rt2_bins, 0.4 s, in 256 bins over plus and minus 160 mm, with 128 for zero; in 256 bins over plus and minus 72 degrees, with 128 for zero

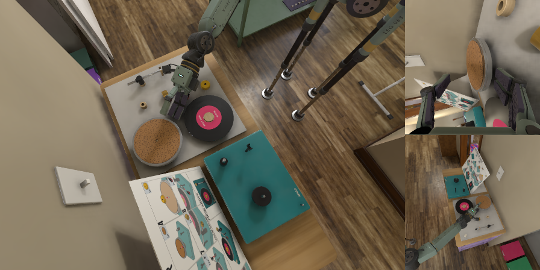R 939 -243 72, 92 24 -32, -31 -8 -95, 90. Base. Camera 1047 31 683, -19 -22 -96, -67 75 -4

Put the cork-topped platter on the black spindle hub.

0 134 130 124 128 128 128 64 128 128 128
